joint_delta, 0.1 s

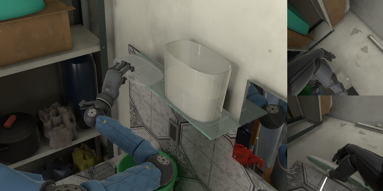R joints 70 38 -70 107 -39 -80 82, 634 -227 1586, 93 -33 -18, 17 -6 98, 28, tips 17 25 123, 25 68 124, 6 70 124, -14 67 121. L joints 91 23 -10 128 70 -89 128, 296 78 1868, 2 -100 4, -100 -2 -6, 96, tips 17 13 122, 29 -106 124, 6 -107 125, -18 -107 121. Torso joints 710. Camera -448 -541 2237, 81 18 -56, 22 -98 0

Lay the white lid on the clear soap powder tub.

R480498477461374520571493t500503500i500496500m500496500r500497500
